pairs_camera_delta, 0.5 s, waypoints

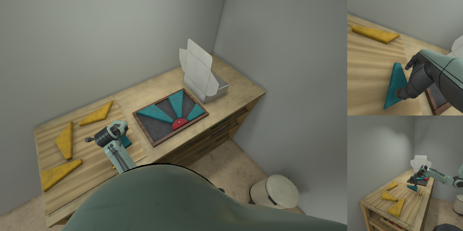R -314 120 877, -8 58 81, 1 -82 58, 50, tips 20 9 149, 20 103 150, 8 52 89, -13 48 79. Base. Camera 857, 0 -58 -82

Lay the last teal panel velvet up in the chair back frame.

position x=-1 y=+1 z=+0 rotation rx=+3.0 ry=-13.6 rz=-33.2 grip=+1 thumb thumb_x=+0 thumb_y=+0 thumb_z=+0 index index_x=+0 index_y=+1 index_z=+0 middle middle_x=+0 middle_y=+0 middle_z=+0 ring ring_x=+0 ring_y=+1 ring_z=+0
